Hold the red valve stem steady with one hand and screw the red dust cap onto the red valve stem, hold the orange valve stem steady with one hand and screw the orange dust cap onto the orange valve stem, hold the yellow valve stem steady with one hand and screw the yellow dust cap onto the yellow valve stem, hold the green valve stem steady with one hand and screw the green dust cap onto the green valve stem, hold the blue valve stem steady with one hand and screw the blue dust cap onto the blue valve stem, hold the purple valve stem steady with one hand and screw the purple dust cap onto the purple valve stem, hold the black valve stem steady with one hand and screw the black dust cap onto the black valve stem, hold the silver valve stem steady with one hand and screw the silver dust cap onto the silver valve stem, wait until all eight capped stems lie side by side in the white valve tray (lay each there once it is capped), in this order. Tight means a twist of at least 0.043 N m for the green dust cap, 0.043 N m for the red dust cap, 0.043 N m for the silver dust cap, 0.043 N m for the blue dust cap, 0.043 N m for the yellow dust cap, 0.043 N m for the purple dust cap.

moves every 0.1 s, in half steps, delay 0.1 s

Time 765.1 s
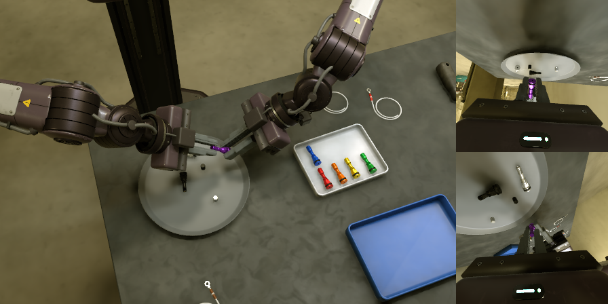C561 R496683352570568521523451584009e374628353 L501690354427564476532500405015e581620437

R500498502581578523500
R500500502581580523500
R500500502575574521514e505520507
R500498502547544512508
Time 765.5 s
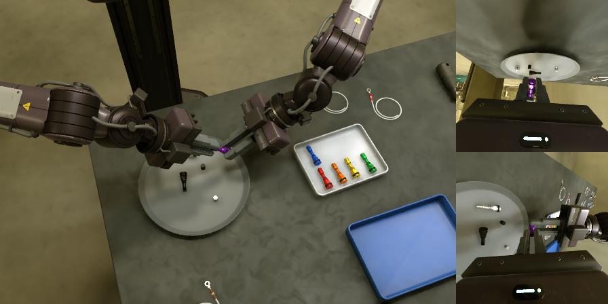C561 R496683352570568521567427515009e375633355 L501690354427564476532500405015e581620437

R498498502515514505500
hold
R500500502
hold
